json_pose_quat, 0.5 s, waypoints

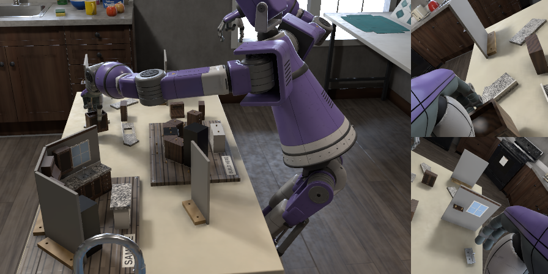R 346 -426 287, 0 0 -100, 99 17 0, 63, tips 15 7 124, 23 86 125, 6 85 125, -10 40 66. L 696 109 92, 1 0 -100, -81 59 0, 42, tips 15 -17 124, 24 -73 125, 7 -74 125, -10 -42 56. Base. Camera -288 1519 831, 32 -84 -44, -93 -36 1
{"right": {"position": [0.346, -0.426, 0.287], "rotation": [0.001, 0.644, 0.765, 0.000], "gripper": 0.063, "thumb": [0.015, 0.007, 0.124], "index": [0.023, 0.086, 0.125], "middle": [0.006, 0.085, 0.125], "ring": [-0.010, 0.040, 0.066]}, "left": {"position": [0.696, 0.109, 0.092], "rotation": [0.003, -0.453, 0.891, 0.000], "gripper": 0.042, "thumb": [0.015, -0.017, 0.124], "index": [0.024, -0.073, 0.125], "middle": [0.007, -0.074, 0.125], "ring": [-0.010, -0.042, 0.056]}, "base": [0.000, 0.000, 0.000]}

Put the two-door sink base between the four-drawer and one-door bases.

{"right": {"rotation": [-0.002, 0.641, 0.767, -0.001], "gripper": 0.064, "middle": [0.006, 0.086, 0.125], "ring": [-0.010, 0.041, 0.066]}, "left": {"position": [0.685, 0.105, 0.116], "rotation": [-0.001, -0.454, 0.891, 0.001], "gripper": 0.027, "thumb": [0.016, -0.039, 0.119], "index": [0.023, -0.062, 0.123], "middle": [0.006, -0.062, 0.122], "ring": [-0.010, -0.042, 0.057]}}
